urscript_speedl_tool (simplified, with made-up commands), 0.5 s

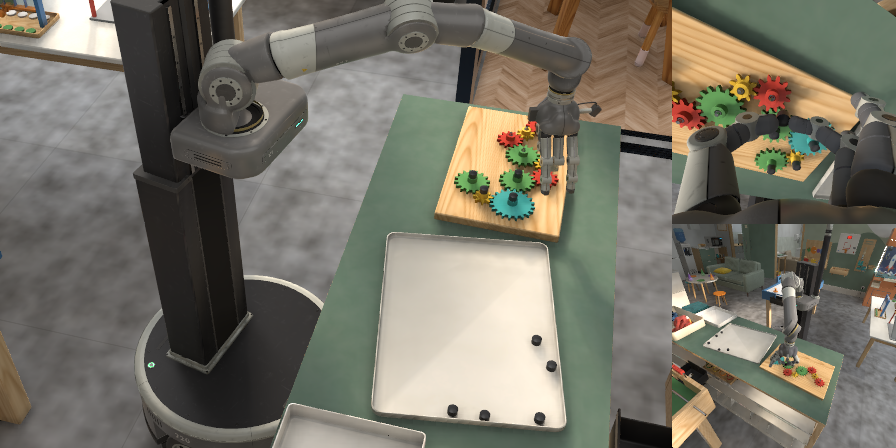R 500 1255 1594, -1 100 -4, 8 -4 -100, 12, tips 0 -19 158, 30 95 175, 0 16 160, -30 99 175. Base. Camera 1350, 0 67 74, 100 0 0

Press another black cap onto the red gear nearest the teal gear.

speedl(in_tool([0.019, -0.033, 0.044, 0.00, 0.00, 0.00]), a=5)
rq_move(255)
set_thumb([0.000, 0.000, 0.000])
set_index([0.000, 0.000, 0.000])
set_middle([0.000, 0.000, 0.000])
set_ring([0.000, 0.000, 0.000])
set_base([0.000, 0.000, 0.000])
